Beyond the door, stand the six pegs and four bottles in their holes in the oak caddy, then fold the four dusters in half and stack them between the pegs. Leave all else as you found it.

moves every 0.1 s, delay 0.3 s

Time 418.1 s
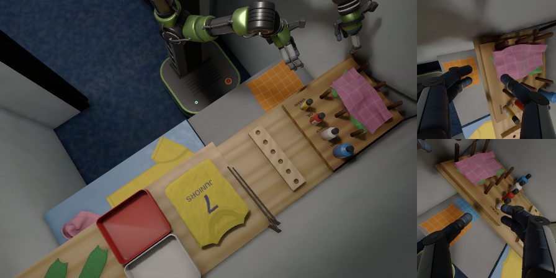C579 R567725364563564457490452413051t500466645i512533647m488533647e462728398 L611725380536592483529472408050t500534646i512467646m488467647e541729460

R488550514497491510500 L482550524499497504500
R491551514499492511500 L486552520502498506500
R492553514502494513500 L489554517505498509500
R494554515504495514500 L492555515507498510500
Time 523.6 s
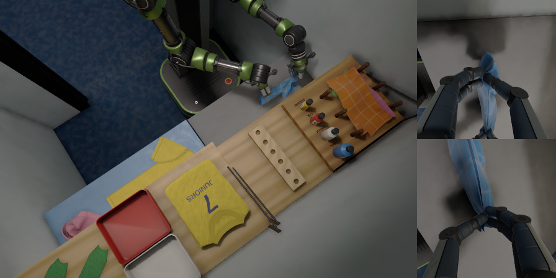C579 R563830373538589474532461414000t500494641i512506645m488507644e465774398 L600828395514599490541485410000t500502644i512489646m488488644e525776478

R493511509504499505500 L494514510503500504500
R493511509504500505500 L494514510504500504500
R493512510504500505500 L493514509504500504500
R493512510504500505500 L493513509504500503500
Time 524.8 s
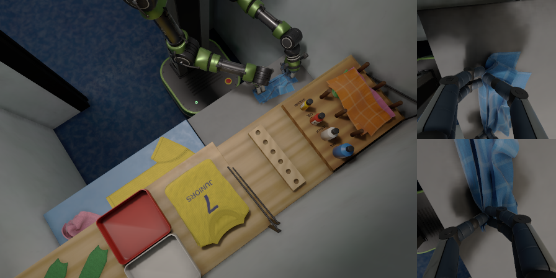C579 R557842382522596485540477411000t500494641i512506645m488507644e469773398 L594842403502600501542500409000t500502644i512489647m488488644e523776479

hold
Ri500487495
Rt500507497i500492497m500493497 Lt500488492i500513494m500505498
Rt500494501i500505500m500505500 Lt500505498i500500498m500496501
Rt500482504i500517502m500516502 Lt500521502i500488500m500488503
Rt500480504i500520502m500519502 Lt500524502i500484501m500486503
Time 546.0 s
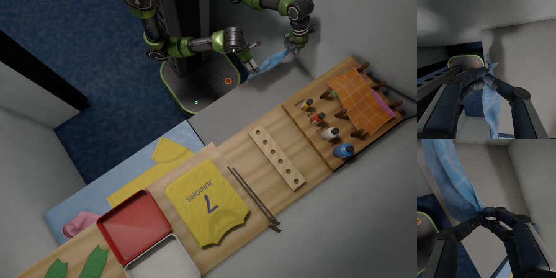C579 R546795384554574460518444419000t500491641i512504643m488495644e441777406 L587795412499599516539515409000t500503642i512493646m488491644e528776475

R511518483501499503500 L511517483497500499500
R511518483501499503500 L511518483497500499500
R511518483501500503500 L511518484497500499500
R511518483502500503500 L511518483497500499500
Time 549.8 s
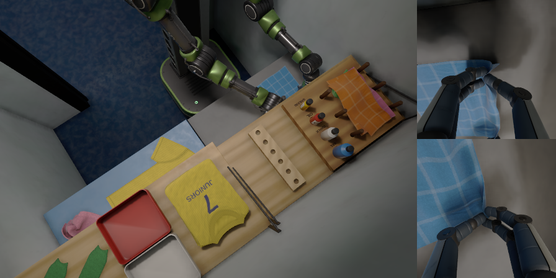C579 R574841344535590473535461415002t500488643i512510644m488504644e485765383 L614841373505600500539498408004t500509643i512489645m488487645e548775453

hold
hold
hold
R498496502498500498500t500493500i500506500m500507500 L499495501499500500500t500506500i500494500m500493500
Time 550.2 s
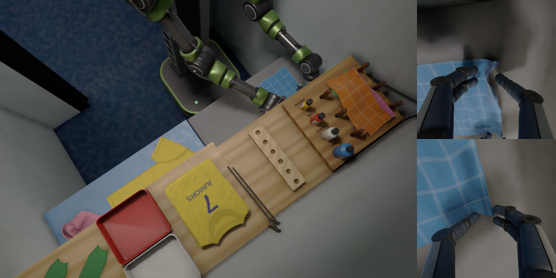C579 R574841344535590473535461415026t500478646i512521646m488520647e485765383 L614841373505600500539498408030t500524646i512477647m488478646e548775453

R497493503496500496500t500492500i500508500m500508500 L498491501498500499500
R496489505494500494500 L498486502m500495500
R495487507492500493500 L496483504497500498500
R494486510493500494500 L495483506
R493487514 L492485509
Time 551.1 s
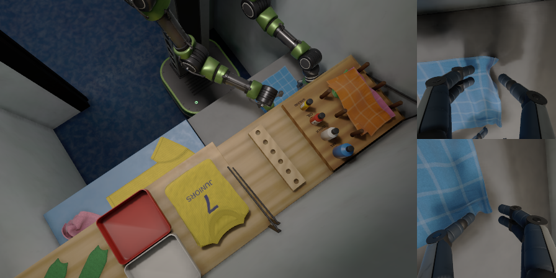C579 R572836348542584465531450419042t500470646i512529647m488529647e476770390 L613835375507600496539494408042t500530646i512471647m488471646e544776458

R490493523505499505500 L486494516501499502500
R490493523505499505500 L486494516501499502500
R491494520504499505500 L487495513
R493495516503500504500 L490496510
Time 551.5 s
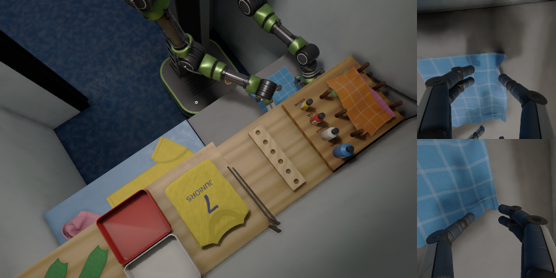C579 R569833355538587469534455417042t500470646i512529647m488529647e474771392 L609833379505600497540495409042t500530646i512471647m488471646e540777462

R495497509502500503500 L494498506500499500500
hold
hold
L499499500
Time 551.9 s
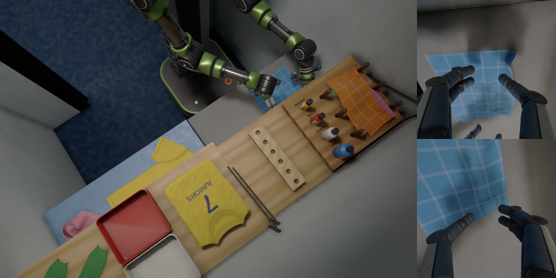C579 R566832361534590473537461416042t500470646i512529647m488529647e473772393 L605831384504600497541496409042t500530646i512471647m488471646e537777465

hold
hold
R499501501 L499501500
R499507501e501508500 L499507500e501508499
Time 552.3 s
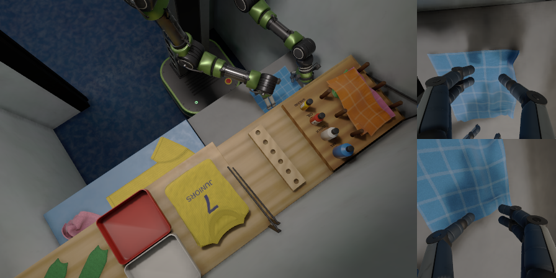C579 R566832362533591474537462415042t500470646i512529647m488529647e473772393 L605831384504600497542496409042t500530646i512471647m488471646e537777465

R499515501e501516500 L499514500e501516499
R499519500e501520500 L499518501e501521499
R500514500e501516499 L499514501e501517499
R500507500
hold
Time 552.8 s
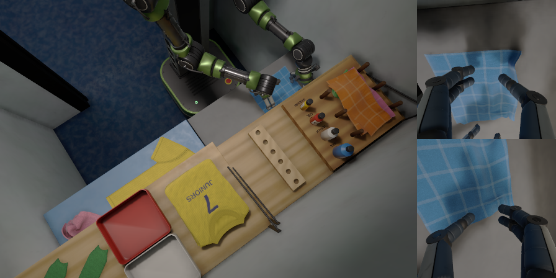C579 R566836362533591474537462415042t500470646i512529647m488529647e473775393 L605835384504600497542496409042t500530646i512471647m488471646e537781465

hold
hold
R500501500501500501500t500503500i500497500m500497500 L499501500501500501500t500497500i500503500m500503500
R501502499503500503500t500506498i500496499m500496499 L500502501t500494498i500504499
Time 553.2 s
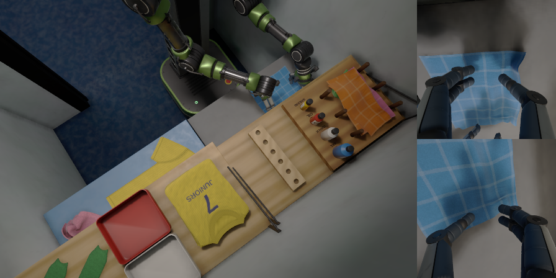C579 R566837362533591473537462415042t500470646i512529647m488529647e474778393 L604837384504600497542496409042t500530646i512471647m488471646e537783466

R503503499505500506500t500502500i500498500m500498500 L500504501501499501500t500497500i500503500
R504505499506500508500t500506498i500495499m500495499 L500506503501499502500t500493498i500505499m500505499
R506505499507500509500t500499501i500500501m500500501 L500507503501499502500t500501500i500500501m500500501
R506506498508500510500 L500507503501499502500t500502501m500499501
R505506498508500510500t500497501m500502500 L500506502501499502500i500498500
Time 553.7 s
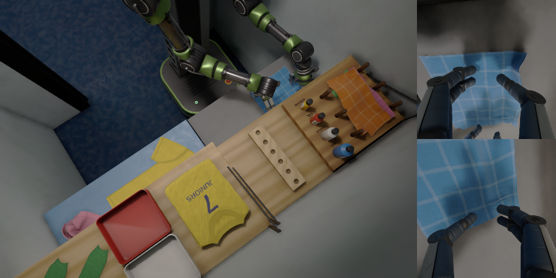C579 R566838361529593477539466414035t500474645i512526646m488526646e478776391 L605838384503600498542497409035t500526645i512474646m488474646e537783465

R504505498508500510500 L499506502
R504505498508500510500 L499505501501499501500
R504504498508500509500 L499504501501500500500
R504503498508500509500 L499503500501500500500
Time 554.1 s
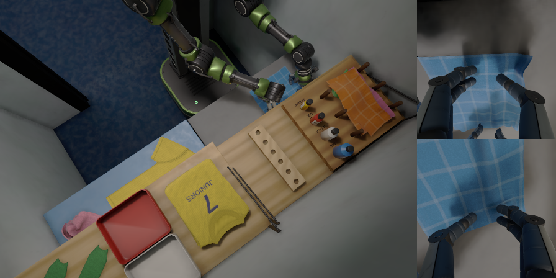C579 R568841361518597485542478412036t500473646i512526647m488526647e487770387 L605841385500600500543500410036t500527646i512474647m488474647e538783464

R503503498508500509500 L499503500
R502502498507500508500 L499503500
R501501498505500506500
R500500499503500504500
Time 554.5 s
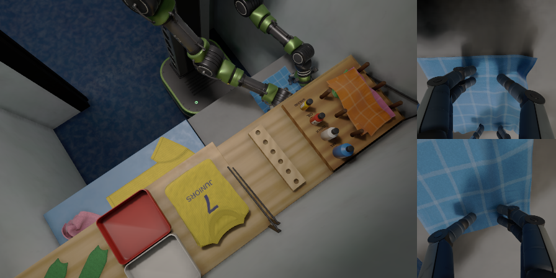C579 R570843361508599494544491410036t500473646i512526647m488526646e498763381 L605842385500600501544501410036t500527646i512474646m488474647e538783464

hold
hold
hold
hold
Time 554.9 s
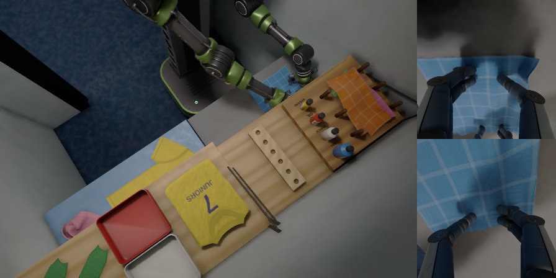C579 R570843360500600499544499410036t500473646i512526647m488526646e504756378 L605843385499600501544501410036t500527646i512474646m488474647e538783464

hold
hold
hold
R498499500
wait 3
L499500501
R499500500 L499501501
R499502501 L499503501
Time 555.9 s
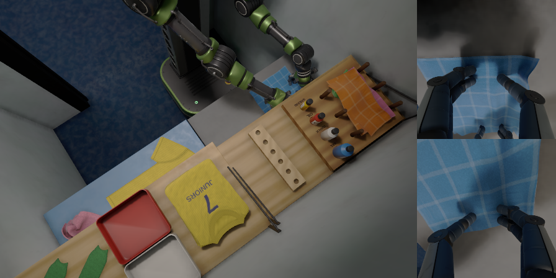C579 R570843360500600499544499410036t500473646i512526647m488526646e504756378 L605843385499600501544501410036t500527646i512474646m488474647e538783464

R499504500 L499504500
R498505501 L499505500
R498506501 L499506500501500500500
hold
R498505500 L499504500
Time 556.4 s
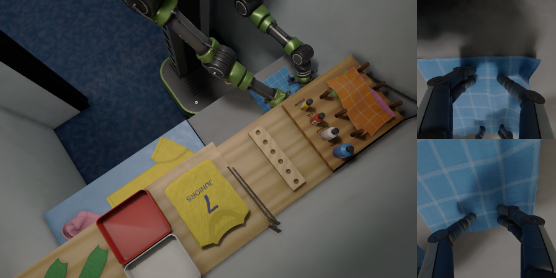C579 R570844360500600499544499410036t500473645i512526647m488526646e505755377 L605844385499600501544501410036t500527646i512474646m488474647e538783464

R498504500 Lt500501500i500501501m500501500
Rm500500501 L499504501
R498504501
hold
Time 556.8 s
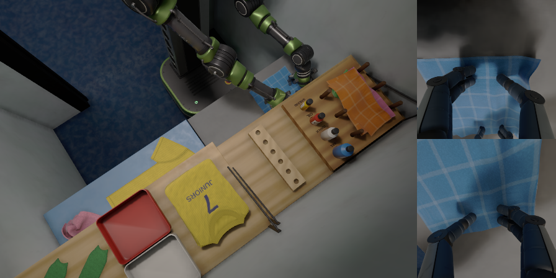C579 R570844360501600499544499410036t500473645i512526647m488526646e506754377 L605844385500600501544501410036t500526645i512473646m488473647e539783463

Lt500502500
hold
R498504501
Li500501500m500501500
Lt500501501
R498503501i500501500 L499504500500500501500
Rt500501501
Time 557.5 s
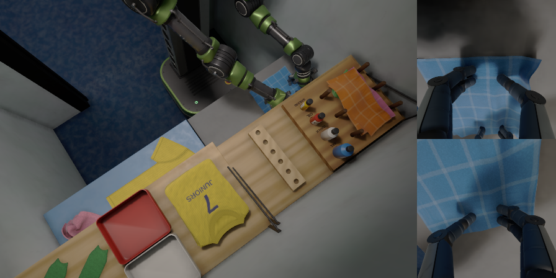C579 R570844360500600499544499410036t500473645i512526647m488526647e506754377 L605844385500600502544502410036t500527645i512474647m488474647e539783463

Lt500502501
L499504501i500502500
hold
L499504501501500500500t500503501
hold
Li500503500
hold
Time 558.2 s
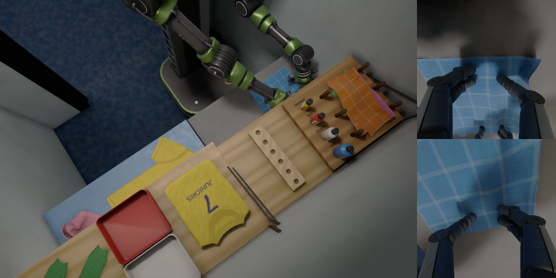C579 R570844360500600500544500410036t500473646i512526647m488526647e506754377 L605844385499600502544502410035t500526645i512473647m488474647e539783463

Rt500499500
L499504501500500500500t500504501
hold
L499504501499500500500
R498504501 Lm500499500
Li500503500
Rm500501500 Lm500499500
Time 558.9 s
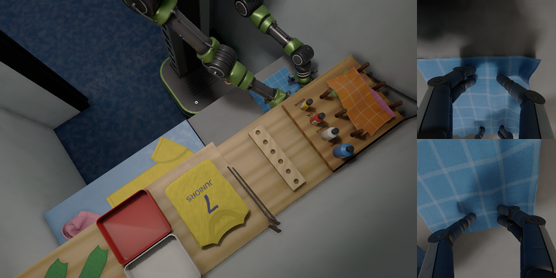C579 R570844360500600500544499410036t500473646i512526647m488526647e506754377 L605844385500600502544502410035t500527645i512474647m488474647e539783463

hold
Ri500499500
hold
Lt500504501
Rt500505500i500495500m500495500 Lt500496500i500506500m500504500
Lt500495500i500505500
Rt500502500i500495500 Li500501500m500505500
Rt500500499i500495500m500494500 Lt500495500m500505500
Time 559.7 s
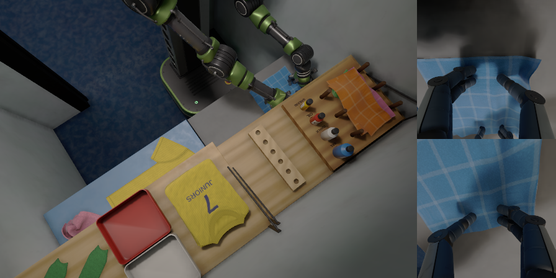C579 R570844360500600500544500410036t500473646i512526647m488526647e506754377 L605844385500600501544501410035t500527646i512474647m488475646e539783464

Ri500495500m500499500 Lt500495500i500501500m500505500
Rt500501500i500495500 Lt500494500i500501500m500505500
Rt500499500i500494500 Lt500494500i500501500m500505500
Ri500498500 Lt500494500i500501500m500505500
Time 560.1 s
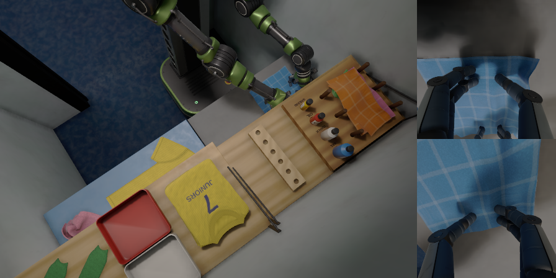C579 R570844360500600499544499410032t500473645i512521647m488524647e506754377 L605844385500600501544501410029t500523646i512472647m488481647e539783463

Rt500508498i500493498m500494499 Lt500493499m500505500
Rt500516495i500487495m500488496 Lt500492499m500505500
Rt500521492i500483493m500483494 Lt500492499m500505500
Rt500516494i500486495m500483495 Lt500493499i500501500m500505500
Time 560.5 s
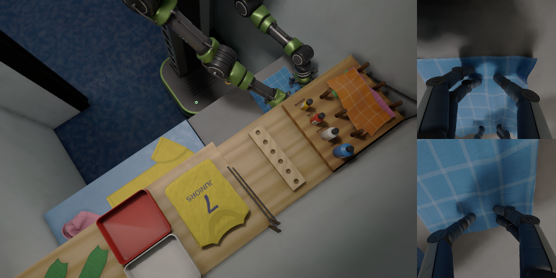C579 R571844359501600499544499410031t500474645i512520647m488523647e505755377 L605844385500600500544500410024t500520647i512471647m488486647e539783463

Rt500510497i500491497m500488497 Lt500493499m500505500
Rt500490507i500510505m500507505 Lm500505500
Rt500487507m500505506 Lt500494500m500506500
Rt500488505m500503504 Lt500495500
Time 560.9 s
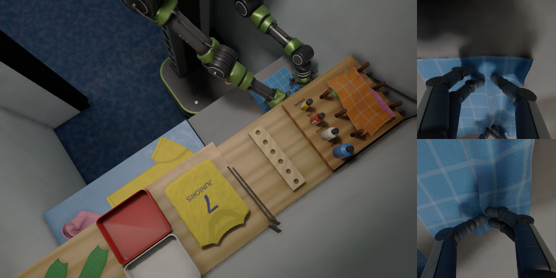C579 R570845360500600499544499410000t500492639i512506642m488507641e505755377 L605844385500600500544500410015t500514646i512471647m488492647e539783464

Rm500499502 Lt500495500m500500499
Rm500498501 Lt500494500
Rm500497501 Lt500498499i500501500m500502499
R498503501m500497501 Lt500492496i500508498m500509497
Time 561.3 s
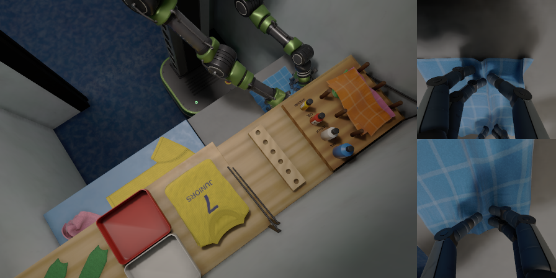C579 R570844360500600499544499410011t500483644i512513646m488509646e505755377 L605844385499600501544501410008t500508646i512473647m488494647e539783464

Rm500497501 Lt500486492i500515497m500516494
Rt500503499i500498500m500498499 Lt500480488i500518495m500519491
Rt500512496i500491497m500492496
Rt500519492i500486494m500487493 Lm500519492
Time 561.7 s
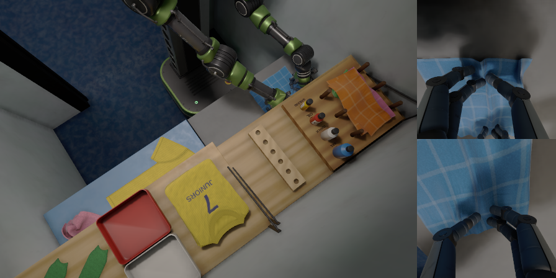C579 R570844360500600499544499410012t500481645i512514646m488507646e506754377 L605844385500600501544501410004t500506645i512478645m488493647e539783464

Rt500517492i500485494m500487494
Rt500511495i500488496m500491496 Li500501500m500520492
Li500501500
Rm500491496
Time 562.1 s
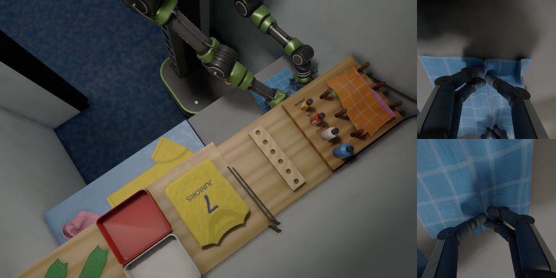C579 R570845360500600499544499410000t500494640i512507643m488500643e505755377 L605844385499600501544501410000t500505644i512489642m488493646e539783464

Ri500491497m500490496
Rt500509496
hold
R498502501i500491496m500490495
Rt500510496
hold
